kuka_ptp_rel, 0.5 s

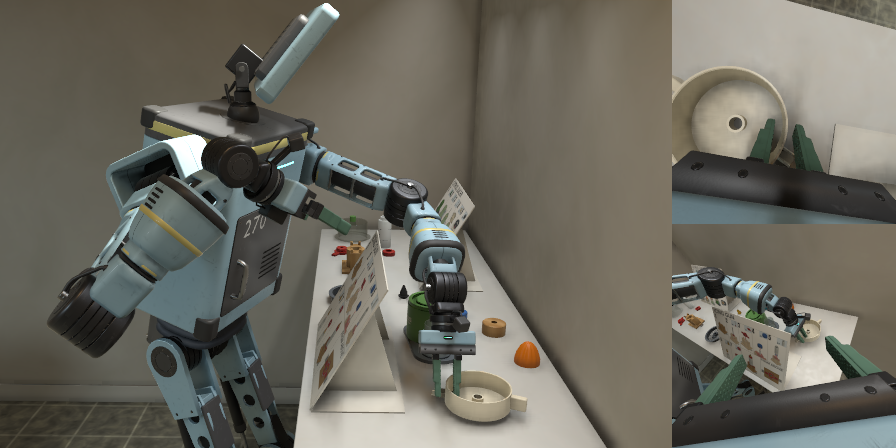R joints 37 65 15 136 -73 78 -4, 346 -253 424, 43 71 -56, 86 -52 0, 110. L joints 89 5 -106 63 -91 44 -12, 540 -64 38, 15 -40 -90, -94 -34 0, 26. Torso joints 493. Base. Camera 787 -1248 714, -37 89 -26, 92 39 1

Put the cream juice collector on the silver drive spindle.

L: PTP_REL {A1 -0.42, A2 0.11, A3 0.33, A4 -0.35, A5 0.38, A6 -0.26, A7 -0.76}
L: GRIP(0.1)
